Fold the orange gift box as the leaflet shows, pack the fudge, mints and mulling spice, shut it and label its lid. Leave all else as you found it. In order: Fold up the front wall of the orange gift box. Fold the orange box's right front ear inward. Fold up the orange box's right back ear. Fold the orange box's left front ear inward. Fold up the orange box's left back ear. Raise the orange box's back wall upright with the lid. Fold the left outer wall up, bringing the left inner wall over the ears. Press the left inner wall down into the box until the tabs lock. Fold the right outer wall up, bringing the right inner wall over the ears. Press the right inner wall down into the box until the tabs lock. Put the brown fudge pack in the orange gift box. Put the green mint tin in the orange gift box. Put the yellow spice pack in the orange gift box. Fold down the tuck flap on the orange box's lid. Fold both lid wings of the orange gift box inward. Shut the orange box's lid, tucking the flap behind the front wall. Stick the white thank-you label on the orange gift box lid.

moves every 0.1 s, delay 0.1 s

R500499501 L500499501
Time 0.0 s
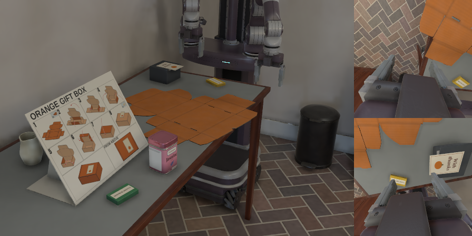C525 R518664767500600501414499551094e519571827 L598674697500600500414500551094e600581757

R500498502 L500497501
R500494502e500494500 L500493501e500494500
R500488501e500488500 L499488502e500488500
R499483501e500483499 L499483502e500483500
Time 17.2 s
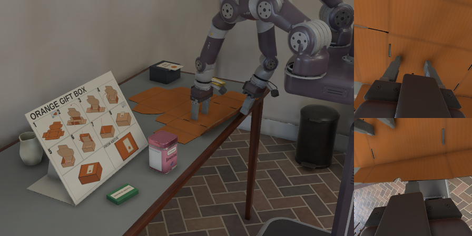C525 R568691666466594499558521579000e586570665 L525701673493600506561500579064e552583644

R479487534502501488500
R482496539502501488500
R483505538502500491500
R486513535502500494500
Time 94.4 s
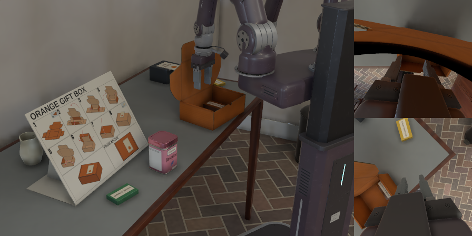C525 R580664723478592534589505545034e611547684 L525664665500600501562499578060e538541645

L470488451499493500500
L470491451499486500500
L471495450499482501500
L471498449499481501500
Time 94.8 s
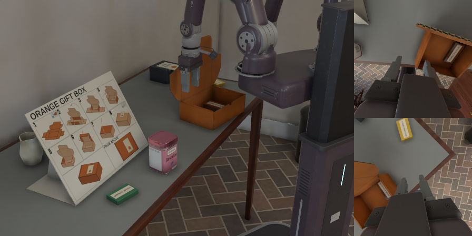C525 R580664723478592534589505545034e611547684 L511660642500600501548499588060e528535627

L472500448499481500500
L472501448499481500500
L472502448499481501500
L472502448498482501500
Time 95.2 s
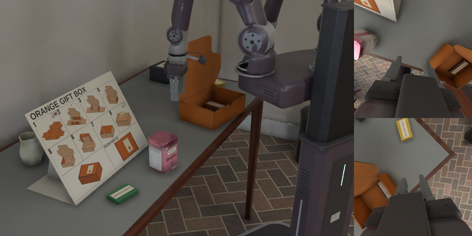C525 R580664723478592534589505545034e611547684 L500660624501600501526498597060e522535616

L473502448498482500500
L472501448499481501500
L473502448499481501500
L473502448499481501500
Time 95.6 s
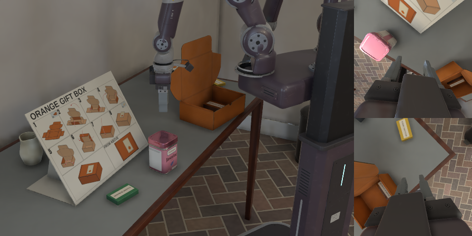C525 R580664723478592534589505545034e611547684 L488661602500600501499499600060e515537602

L474504448499481500500
L476506447499481500500
L478510447498481500500
L479513447498481501500
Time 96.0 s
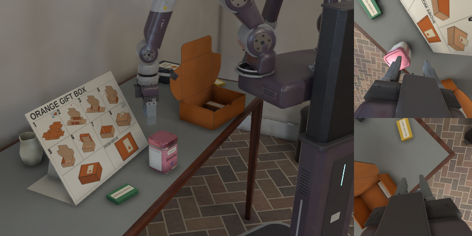C525 R580664723478592534589505545034e611547684 L477663581501600501472499596060e509542588

L481516447499482501500
L483518448499483501500
L486521448499483500500
L487523448499483500500
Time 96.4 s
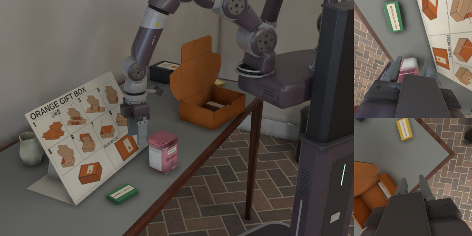C525 R580664723478592534589505545034e611547684 L469671559501600501448499585060e504552575

L487523449499483501500
L489522452499484501500
L491517462499487501500
L494512473499491501500
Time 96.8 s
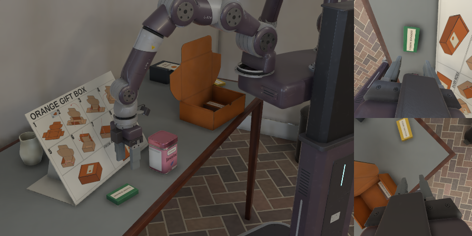C525 R580664723478591534589505545034e611547684 L464680539501600501430500571060e501566562

L497506485499495501500
L500502495
hold
L501500500499500500500
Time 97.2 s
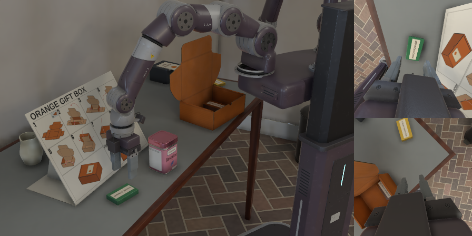C525 R580664723478591534589505545034e611547684 L462683534500600501425499567060e501572558

hold
hold
L500509500500500500520
L499520500
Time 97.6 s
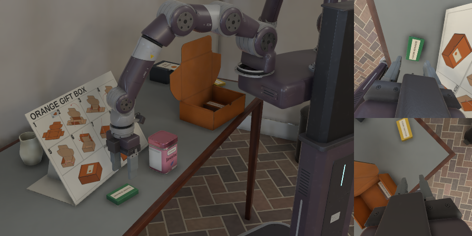C525 R580664723478591534589505545034e611547684 L462685534500600500425500566077e500573558

L499530501
L499535501
L500532500
L501523500
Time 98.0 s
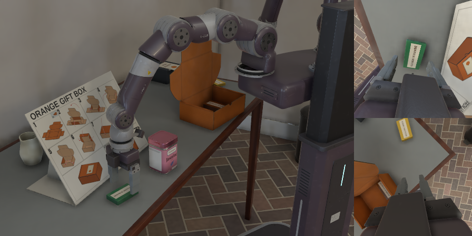C525 R580664723478591534589505545034e611547684 L462697534501600500425500566080e498582557

L501511500
hold
hold
hold
hold
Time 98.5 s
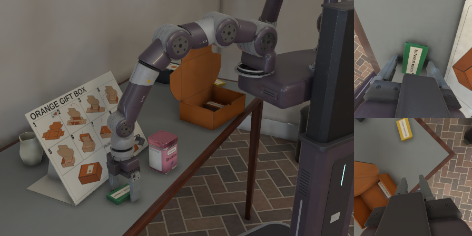C525 R580664723478591534589505545034e611547684 L462702534500600500425500566080e498588556

hold
hold
hold
L501499501500500500467
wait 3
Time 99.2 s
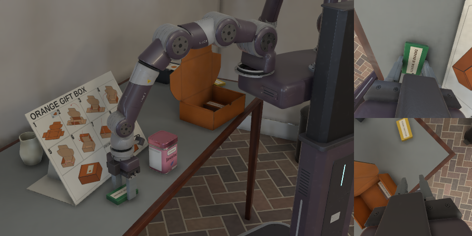C525 R580664723478591534589505545034e611547684 L462702534500600500425500566051e498588556

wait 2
L501498500
L501496500
L502488501
L502478502
L505467507500503500500
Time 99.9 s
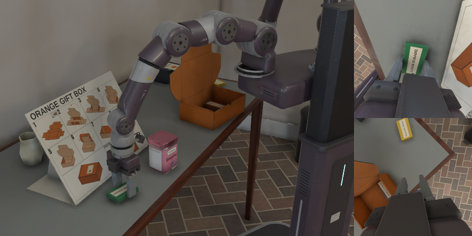C525 R580664723478591534589505545034e611547684 L462697535500600500425500566051e498583557

L510458515500509500500
L514453522500514500500
L517453527501516499500
L519455530501517499500
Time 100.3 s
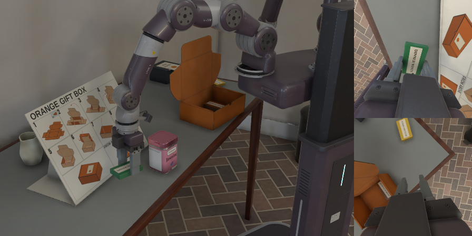C525 R580664723478591534589505545034e611547684 L466681541499600499436500577051e501569561

L519458532501517499500
L520462534501517499500
L523467539500518499500
L525474543500518499500
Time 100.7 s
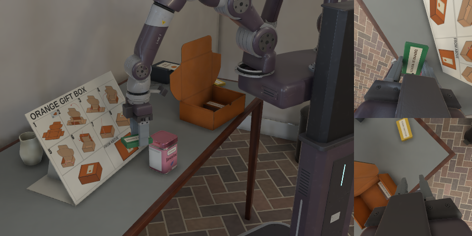C525 R580664723478591534589505545034e611547684 L474664555499600500457500590051e508550570

L526481546501518499500
L526488548501517500500
L526494548501516500500
L526498549501515499500
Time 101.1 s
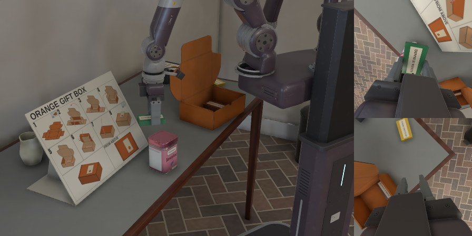C525 R580664723478591534589505545034e611547684 L485657577499600499484501599051e517537585

L526499549501515499500
L527499550501515500500
L527499550501515500500
L527500549501515500500
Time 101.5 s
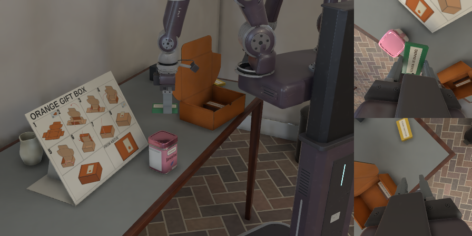C525 R580664723478592534589505545034e611547684 L496657598500600499505501600051e521534598

L527500549501516500500
L527500549501516499500
L527500550501515499500
Re500500499 L526502550502515499500e508500535
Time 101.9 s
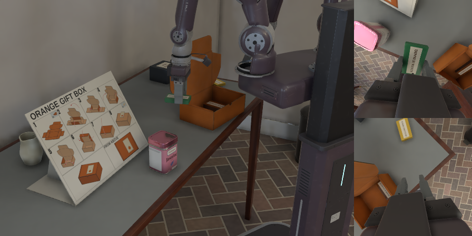C525 R580664723478592534589505545034e611547684 L507657618500600499528501596051e527533612

L525505550502516499500
L523509550501515500500
L522512550501512500500
L522516549501510500500
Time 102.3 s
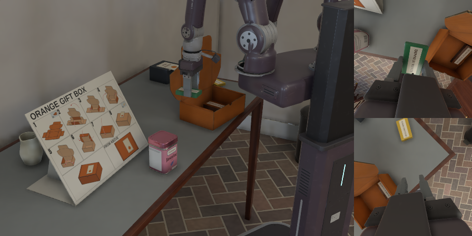C525 R580664723478592534589505545034e611547684 L516661639500600499547501588051e530535628

L520520548501509499500
L519523547501509499500
L517524545501509500500
L514521538501507500500
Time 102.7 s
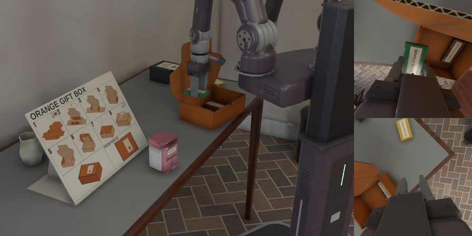C525 R580664723478591534589505545034e611547684 L523669656500600499557501582051e533542641

L511516529502505500500
L507510518502503500500
L503504508
hold
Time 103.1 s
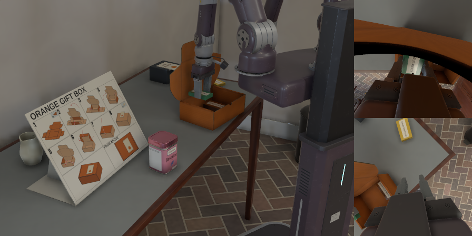C525 R580664723478592534589505545034e611547684 L527676667500600500562500578051e536550650

hold
hold
hold
L499508500
L498519502
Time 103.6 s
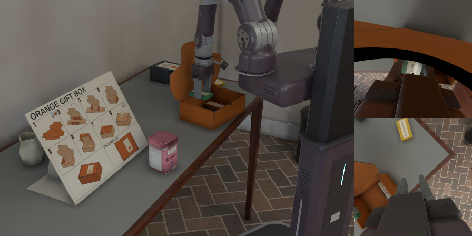C525 R580664723478592534589505545034e611547684 L527676667500600500562500578051e536550651

L498531503
L498538502
L499539500
L500535500
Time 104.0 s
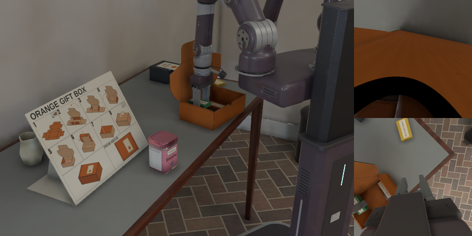C525 R580664723478592534589505545034e611547684 L526688668500600500562500578051e532561656

L501526499
L501517499
L501508500
hold
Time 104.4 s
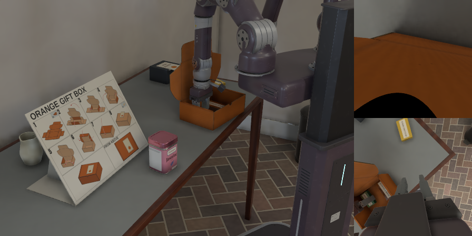C525 R580664723478592534589505545034e611547684 L526700668500600500562500578051e530573660

hold
L500499500
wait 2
L501499499
R501499500500500500540 L501499499500500500510
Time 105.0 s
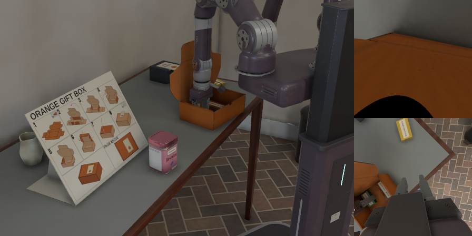C525 R580664723478592534589505545034e611547684 L526701668500600500562500578051e530573660

R504502508498501500540 L501499499500500500506
R508506520496502500540
R513511534494504499518 L500497500
R516514542494506497500 L500494500
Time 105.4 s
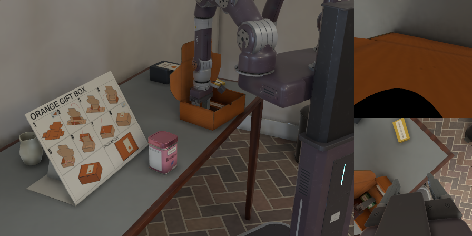C525 R582666729479593530590507543084e613549686 L526700668500600500562500578057e530573660

R515513538495506496500 L501491500
R512510529496505496500 L501488499
R509507522498504497500 L500486498
R509506519498503498500e499505512 L500484498e504488492
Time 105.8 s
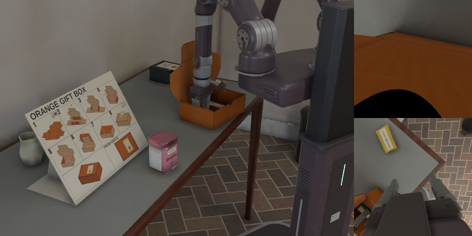C525 R587671744485596524593506536084e612554701 L526696669500600500562500578057e531570659

R510508522497503498500 L501479498
R514511534495505497500 L503464499
R517514544494506496500 L505450500
R518516546494507496500 L512447500
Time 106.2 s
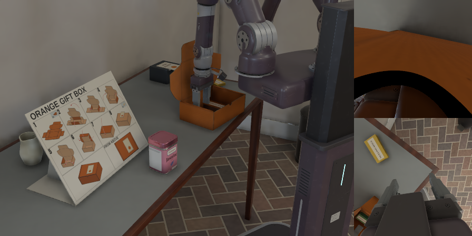C525 R593677759491598517596504528084e615563712 L527681668500600501562500578057e535555652

R516514542494506497500 L518453500
R512510532495505498500 L518464500
R508506521498503498500 L514476500
R503502510500502499500 L507488499
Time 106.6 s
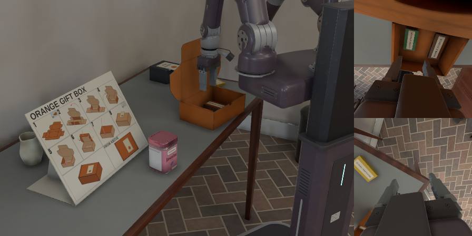C525 R599682772496599510598502521084e617574719 L533666669499600501562500578057e542544646

hold
R499499499
hold
hold
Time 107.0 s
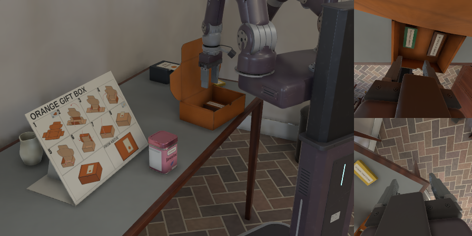C525 R599682774496599510598502520084e618577720 L534665669500600500562500578057e544541645

hold
R499498498 L500500499
hold
R499499499
hold
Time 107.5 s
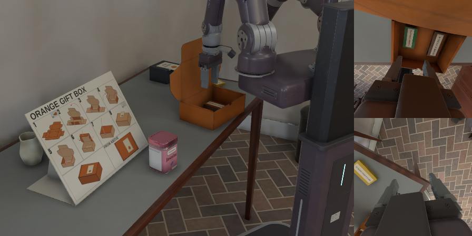C525 R599682774496599510598502520084e618577720 L534665669500600500562500578057e544542645

hold
hold
B499498506
B497495519
B494490536
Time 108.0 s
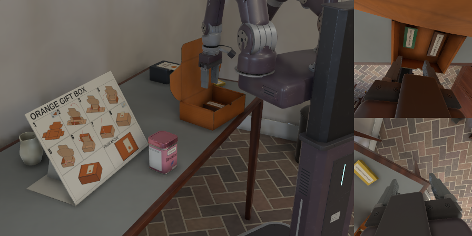C525 R598682774496599510598502521084e617577720 L534665669500600500562500579057e544542645

B491486551
B489483562
B488481567
B488481568
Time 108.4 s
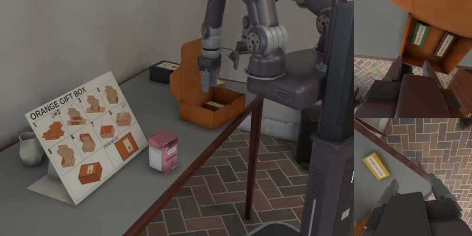C525 R582682771495599509594502534084e609577720 L533665657500600500550500586057e546542635

B489483563
B491486554
B493489540
B496493523
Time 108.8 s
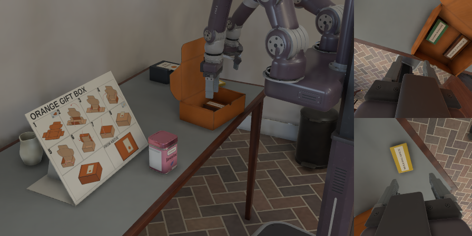C525 R562682763493599508586502551084e597577718 L535665642500600500533500594057e552542623

hold
hold
hold
hold
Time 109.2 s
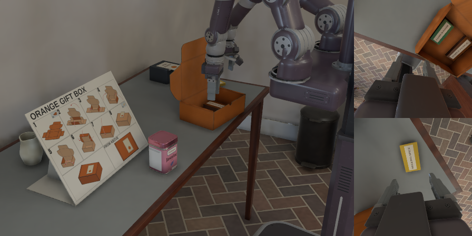C525 R557682761493599508584502554084e595577717 L535665639500600500529500596057e553542621

L501499498
hold
hold
hold
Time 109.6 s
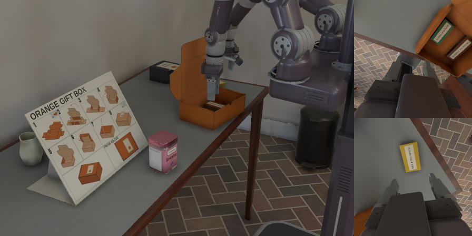C525 R557682761493599508584502554084e595577717 L535665639500600500530500596057e553542621

R498508503498500498500
R496519506495500496500
R496530508494499495500
R497536507495499496500
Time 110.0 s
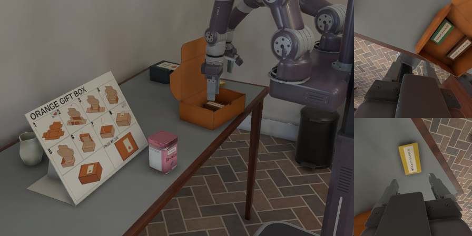C525 R556690763498600502584501555084e593590720 L535665639500600500530500596057e553542621

R499533503498500498500
R500524500
R500512499
hold
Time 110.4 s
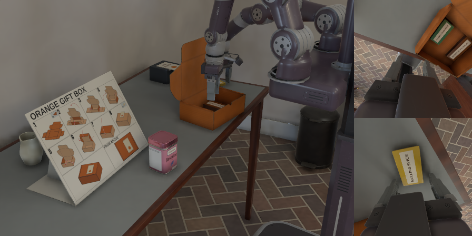C525 R556700764500600499584500555084e593603720 L535665639500600500530500596057e553542621

R500499499
hold
R501499499500500500467 L498499499500501500500
L488495500501506501500
L475492501502512502500
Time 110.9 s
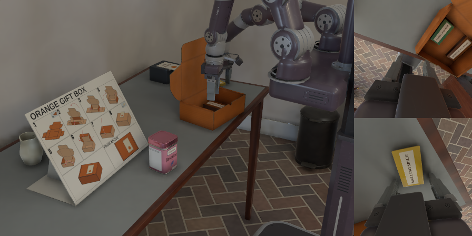C525 R555701764500600500584500555083e593604720 L535665639500600500530500595057e553542621

L463489503503519503500
R500498499 L456487505504524504500
R500497499500500500496 L458488505504526504500
R501493499 L462489505504526504500
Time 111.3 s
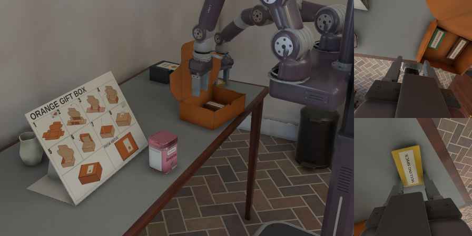C525 R555701764500600500584500555055e593604720 L521661641497600505553497585057e549541617

R502483497 L464490505505526504500
R505474492 L464490506505526504500
R512468480500498500500 L464490507505526504500
R521468467500496500500 L469492507505526504500
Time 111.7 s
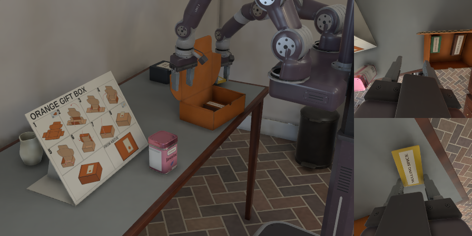C525 R556695763500600500584500555055e593596720 L504657644496599513581496558057e543543613

R526471458500495499500 L480494505505526504500
R528475454499495499500 L490495503505526504500
R528477454499495499500 L495497502505526504500
R527478454499495499500 L496498502505526504500
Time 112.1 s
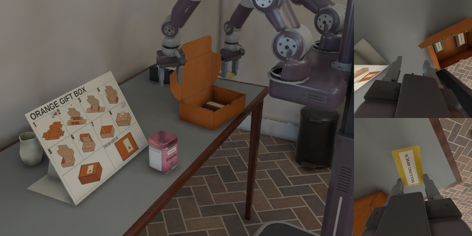C525 R565683747499600501580500560055e595571714 L494654646498598522597497523057e538546611

R522478452499495499500 L496498502505526504500
R516479449499495499500 L496498502505526504500
R508482446499498499500 L496497502505526504500
R499485445499501500500 L497497501505526504500
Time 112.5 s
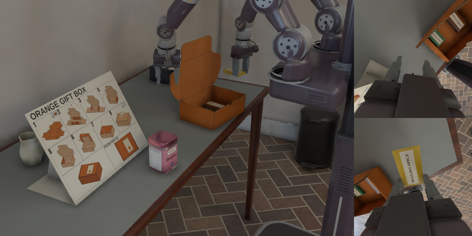C525 R574674727500600501575500566055e599555703 L492654648503596529599502485057e536549609

R489488446499504500500 L497498501505526504500
R482491447499505500500 L497498502504525504500
R477496448498506500500 L497498501503520503500
R475500448498505500500 L498499501503515502500
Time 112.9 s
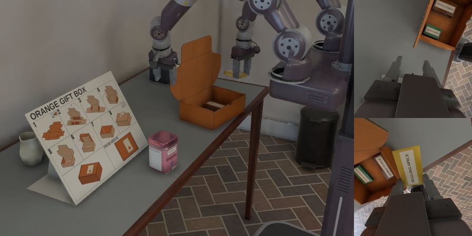C525 R569668702500600501579499562055e594548686 L491653649510594533584510446057e532552608

R475504449499497500500 L500499501502508501500
R475508450499489501500 L501498500
R476511451499485501500
R478512454499484501500
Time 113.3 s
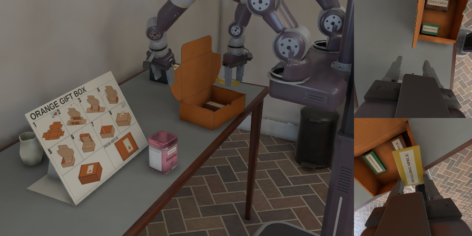C525 R558671682500600501574499567055e586551672 L490653649513593534577512438057e531553608

R483511463499487501500
R488508474499491501500
R494504487499495500500
hold
